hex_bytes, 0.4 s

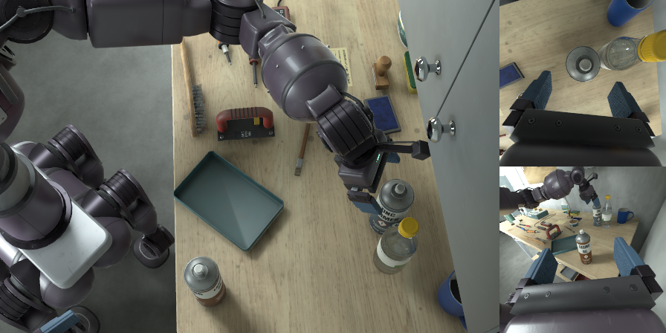R -287 912 113, 79 7 61, 62 -5 -79, 94. L 180 992 402, 43 89 -18, -38 0 -93, 94. Camera 1175, -4 91 40, 100 5 0

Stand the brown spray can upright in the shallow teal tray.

8007FF8028018008000005F9A3F6AD7907AB915000
